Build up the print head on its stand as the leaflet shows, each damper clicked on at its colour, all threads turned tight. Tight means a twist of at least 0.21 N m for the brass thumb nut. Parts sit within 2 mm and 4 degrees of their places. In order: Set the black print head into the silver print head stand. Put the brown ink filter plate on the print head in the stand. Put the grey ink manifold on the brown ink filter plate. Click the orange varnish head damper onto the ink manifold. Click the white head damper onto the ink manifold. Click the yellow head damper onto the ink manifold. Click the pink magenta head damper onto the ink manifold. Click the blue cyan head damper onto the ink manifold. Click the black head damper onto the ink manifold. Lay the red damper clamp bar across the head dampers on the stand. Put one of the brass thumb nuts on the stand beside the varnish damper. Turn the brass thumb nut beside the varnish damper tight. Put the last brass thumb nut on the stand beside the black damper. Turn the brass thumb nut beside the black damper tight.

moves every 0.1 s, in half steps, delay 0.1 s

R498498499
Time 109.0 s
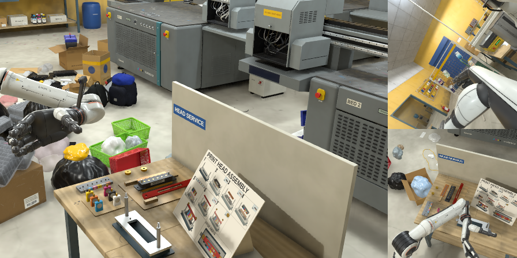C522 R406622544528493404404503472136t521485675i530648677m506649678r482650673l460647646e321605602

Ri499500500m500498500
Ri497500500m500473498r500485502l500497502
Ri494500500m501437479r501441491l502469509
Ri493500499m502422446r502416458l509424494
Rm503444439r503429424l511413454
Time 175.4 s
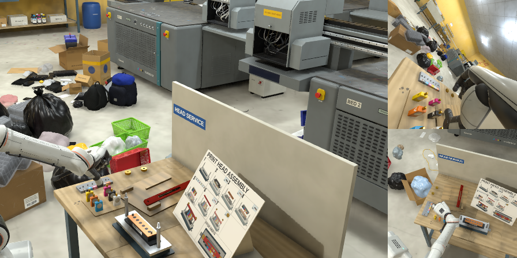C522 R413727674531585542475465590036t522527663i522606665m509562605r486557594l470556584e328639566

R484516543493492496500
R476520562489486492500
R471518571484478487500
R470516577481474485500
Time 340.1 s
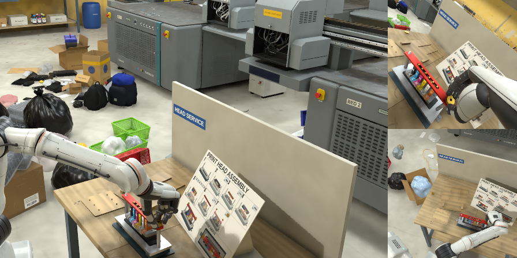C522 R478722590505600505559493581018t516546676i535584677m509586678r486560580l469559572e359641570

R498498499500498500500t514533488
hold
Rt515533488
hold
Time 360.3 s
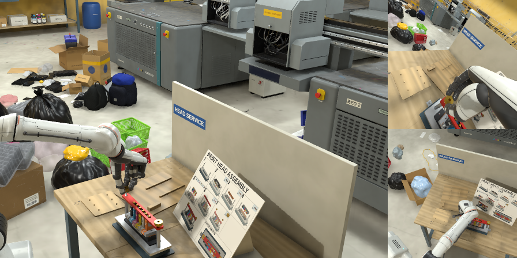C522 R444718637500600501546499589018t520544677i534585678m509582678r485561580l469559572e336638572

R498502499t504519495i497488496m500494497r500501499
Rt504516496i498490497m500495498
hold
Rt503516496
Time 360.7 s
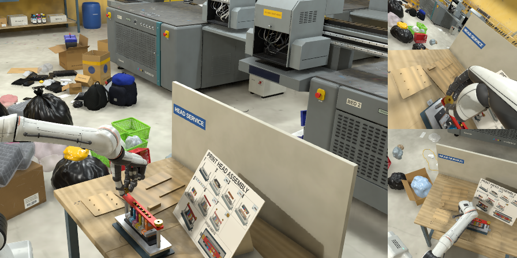C522 R444719637500600501546499589018t521544677i534586679m509582678r486561579l469559572e336638572

Rt502516496
hold
hold
hold
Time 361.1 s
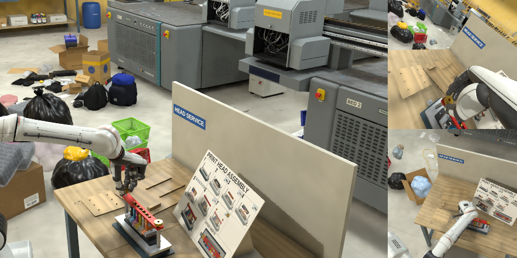C522 R444719637500600501546499589019t521544677i534586679m509582678r486561579l469559572e336638572

hold
R500500500
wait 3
R499496502499502502500
R500494504
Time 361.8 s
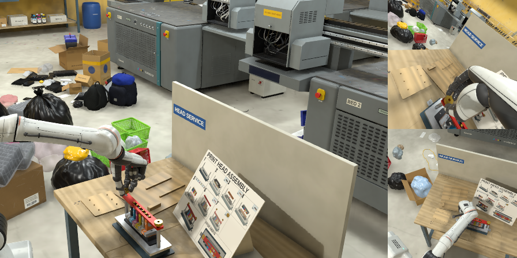C522 R444719637500600501547499589019t521544677i534586679m509582678r486561579l469559572e337638572

R503500504
R504506502
R504504500
hold
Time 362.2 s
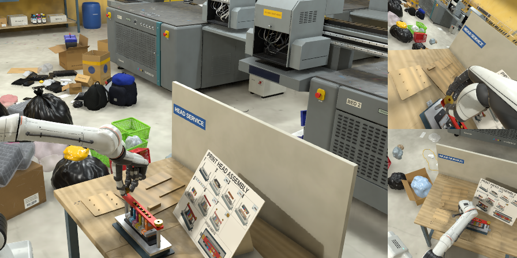C522 R445719638499600500547500588019t521544677i534586679m509582678r486561579l469559572e338638573

R498500499
R496500500
R496500500
R494500499
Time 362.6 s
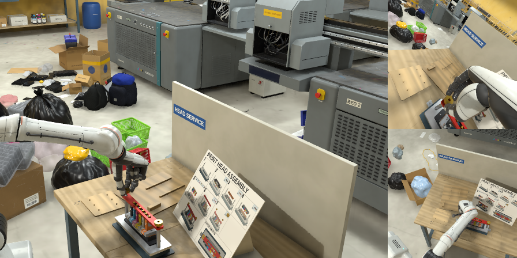C522 R445719638500600500547500588019t521544677i534586679m509582678r486561579l469559572e338638573

R495500497
R498500495
R501500494
R503500495
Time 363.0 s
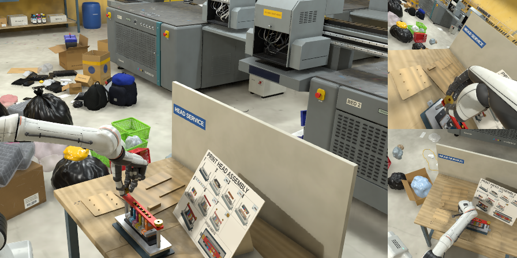C522 R444719638500600500547500588018t521544677i534586679m509582678r486561579l469559572e337638573

R504500497
R503500499499502502500t502517496i498489497
R500502500500508500500t502516496
R497504501500516500500
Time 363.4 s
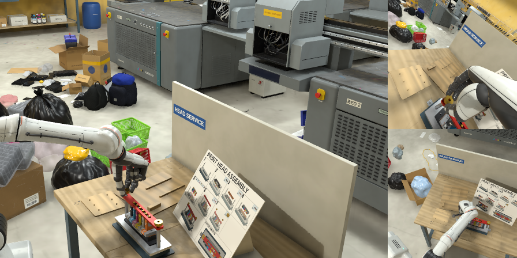C522 R445720638499600500548500588018t521544677i535586679m509582678r486561579l469559572e338638573

R496502500498526499500t502517495i497488496
R498500499498532499500t502519495m499493497
R498500499500534500500t503520494i497487495
R496498498501536498500t503521494i498486495m499492496
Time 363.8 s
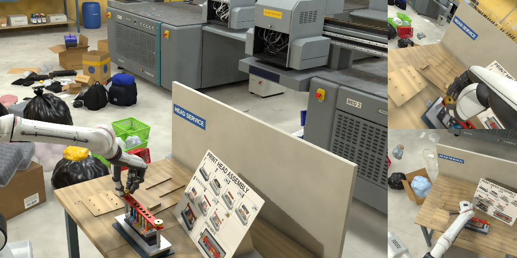C522 R444721638499600500565501576018t520544677i534585679m509582678r486561579l469559572e334638571

R496498498499532497500t504521494
R498498499498526499500
R498496499500516500500
hold
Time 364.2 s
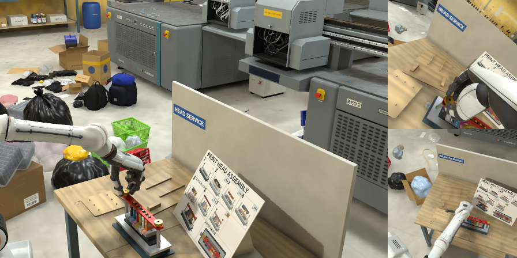C522 R444721638499600500580501559018t519545677i535585678m508582678r486561579l469559572e330639569

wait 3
Rt503511497i498493498m500496498
Rt500501500i500499500m500499500
Rt500499500i500501500m500501500
R498498499t500499500i500502500m500501500
Rt500498500i500502500m500502500
Rt500498500i500503500m500503500
Rt501493499i500508499m500510499r500498505l501498503
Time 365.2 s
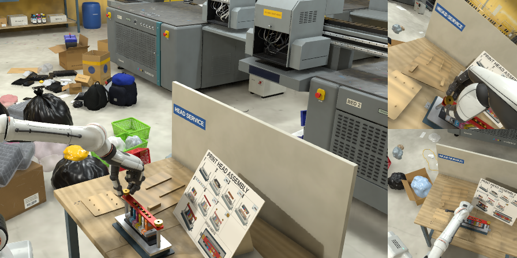C522 R444720638499600500581500559023t519542677i535588679m508585678r486561579l469559572e330639569

Rt502494499i499508499m500511499l501496505
Rt502496499m500508500r500497510l501497508
Rr500499506l501499506
R500502500498500499500t501501500r500500505l501499504
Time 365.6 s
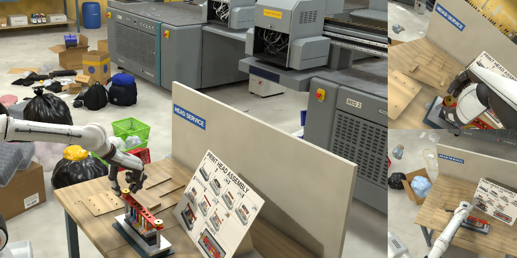C522 R444720638499600500581500559038t520536676i534596678m508596677r486559585l469556577e330639569

R497504501497500496500m501500500r500500503l501500502
R481504501r500500503l500500503
R458502503r500500503
R468500488r500499502l500500502
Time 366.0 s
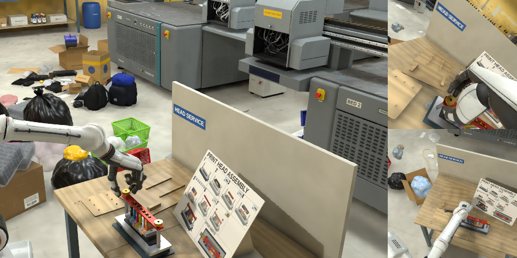C522 R443721638501600499581500559038t521537676i534596678m509596678r486558591l470555582e328639568

R508500455r500499502
R548502457m499491498
R570502496i498493499m499490498
R549502528i498493499m500498500
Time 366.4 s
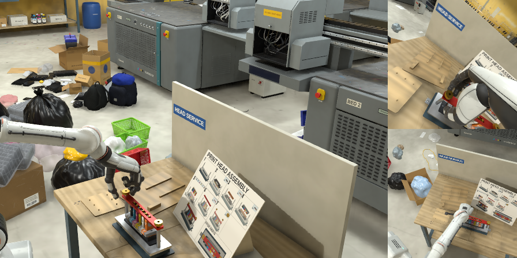C522 R444721633501600500581499559041t521537676i535601679m509597678r486557594l469555584e327639568

R495500536i500498500m500501500
R464498538i500501500
R469498549i500501500
R472500531t505504500i500501500
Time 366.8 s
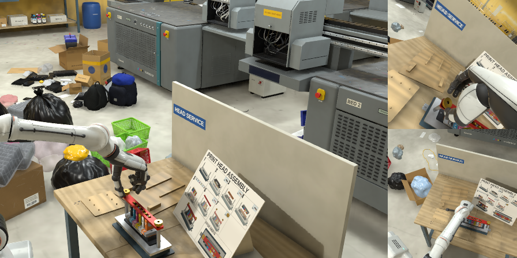C522 R446721640501600499581500559041t517533677i534595678m509596678r486557594l469555584e332638570

R455500483t504506499
R466498441t501502500
R509496428
R549500451t499499500m499492498
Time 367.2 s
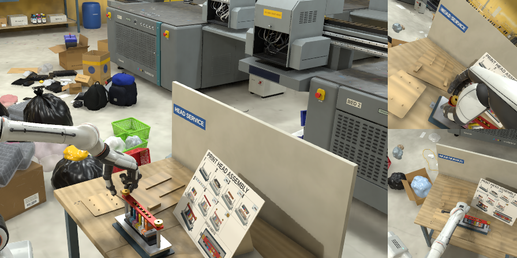C522 R439721639502600500581499559041t522538676i534596678m510603680r486557594l469555584e325639566

R572502497i498493499m500491498
R550502529i498492499m500498500
R495502536i500498500m500501500
R464498538i501500500
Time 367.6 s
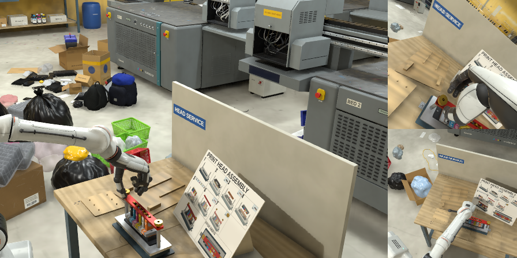C522 R450721636500600499581500559037t522537676i533596678m509595678r486557594l469555584e334638571

R469498549i500501500m500501500
R472498531t505504500i500501500
R455500483t504506500
R465498443t501503500
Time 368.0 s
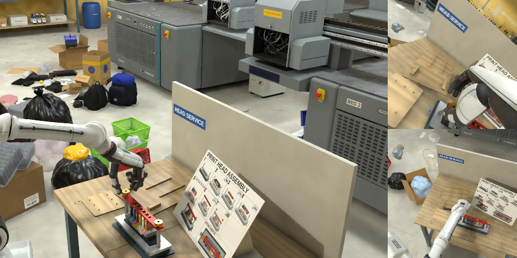C522 R443721644501600499581500559040t521535677i534596678m509596678r486557594l469555584e332638569

R507496427t499500500
R549500451m499492498
R573502496m499490498
R550502529i498492499m500498500
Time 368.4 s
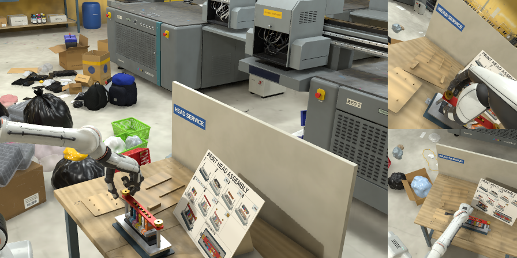C522 R443721633501600500581499559041t521537677i535602679m509597678r486557594l469555584e326639568

R495502536i500498500
R464498538i500500499m500501500
R471498550t504501500i500501500m500501500
R471498532t505504500
